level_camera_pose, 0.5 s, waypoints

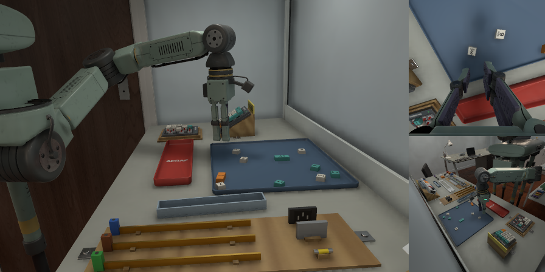R 39 222 760, 0 100 1, -34 1 -94, 25. Base. Camera 288, -2 29 96, 100 6 0
R510555440500600501466501406025 B500500500

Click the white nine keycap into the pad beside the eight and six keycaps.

R522560423500600500456501410025
